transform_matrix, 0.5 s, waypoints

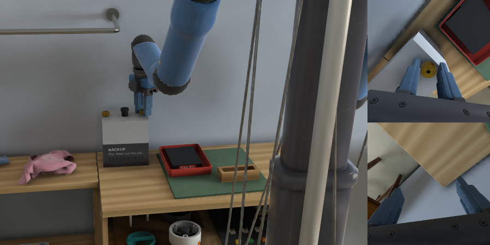R 568 -277 205, 10 -1 -99, 50 87 4, 94. L 610 306 182, 0 0 -100, -80 -61 0, 32. Base. Camera -1076 430 813, 92 -14 -37, -14 -99 3
right matrix: -0.862 0.497 0.104 0.568 0.498 0.867 -0.010 -0.277 -0.096 0.043 -0.994 0.205; gripper: 0.094
left matrix: 0.605 -0.796 -0.002 0.610 -0.796 -0.605 0.004 0.306 -0.004 0.000 -1.000 0.182; gripper: 0.032
base: 0.000 0.000 0.000

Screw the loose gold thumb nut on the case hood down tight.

left matrix: 0.569 -0.822 0.000 0.610 -0.822 -0.569 0.004 0.306 -0.004 -0.002 -1.000 0.182; gripper: 0.017
